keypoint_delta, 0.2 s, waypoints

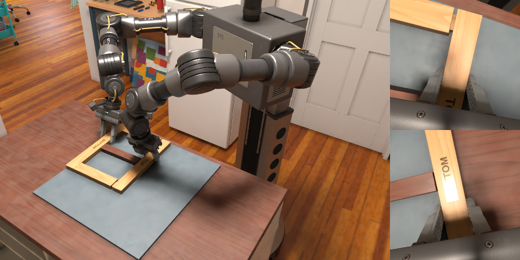R -322 805 1057, -17 93 -31, -87 0 49, 38. L -141 804 954, 17 94 31, 88 0 -48, 38. Base. Camera 1690, 1 58 81, 100 -2 0

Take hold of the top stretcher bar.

R499501500492500505510500496 L491500504493500504511500496 B501500500
